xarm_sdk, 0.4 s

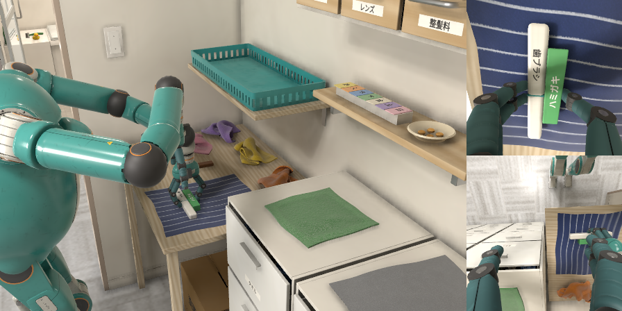R 387 -208 248, 0 0 -100, 0 100 0, 126, tips 0 -75 146, 12 74 147, -12 74 147. L 472 4 22, -1 0 -100, 100 2 -1, 47, tips 0 33 145, 12 -32 146, -12 -32 146. Base. Camera 87 -1371 868, 34 84 -43, 92 -39 -3
right.set_servo_cartesian([387.2, -207.6, 248.3, 179.9, 0.2, -180.0])
right.set_gripper_position(850)
right.move_thumb(0.0, -74.9, 145.6)
right.move_index(11.5, 73.6, 146.7)
right.move_middle(-11.5, 73.6, 146.7)
left.set_servo_cartesian([472.0, 3.8, 22.1, -179.4, -0.2, 91.1])
left.set_gripper_position(318)
left.move_thumb(0.0, 32.7, 145.5)
left.move_index(11.5, -31.5, 146.5)
left.move_middle(-11.5, -31.7, 146.5)
base.move(0.0, 0.0, 0.0)

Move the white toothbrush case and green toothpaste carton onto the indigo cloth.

right.set_servo_cartesian([387.2, -207.6, 248.4, 179.9, 0.2, -180.0])
left.set_servo_cartesian([472.1, 3.7, 21.8, -179.5, -0.1, 91.1])
left.set_gripper_position(332)
left.move_thumb(0.0, 34.5, 145.6)
left.move_index(11.5, -33.6, 146.5)
left.move_middle(-11.5, -33.9, 146.6)
base.move(0.0, 0.2, 0.0)
